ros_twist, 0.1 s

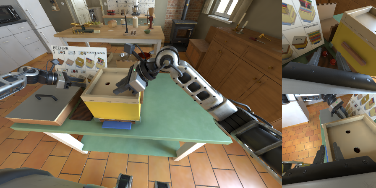R 376 144 265, -3 79 -61, 100 6 3, 28. L 504 432 153, 58 -55 -59, -68 -73 2, 47. Base. Head 9 46. Camera 119 13 514, 69 11 -72, 16 -99 0

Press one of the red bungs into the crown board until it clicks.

right_twist: {linear: {x: 0.056, y: -0.223, z: -0.007}, angular: {x: 0.04, y: 0.00, z: -0.28}}
right_gripper: {position: 0.028}
left_twist: {linear: {x: 0.068, y: -0.052, z: -0.124}, angular: {x: 0.07, y: 0.08, z: 0.60}}
left_gripper: {position: 0.047}
cmd_vel: {linear: {x: 0.000, y: 0.000}, angular: {z: 0.00}}
head: {pan: 0.00, tilt: 0.00}
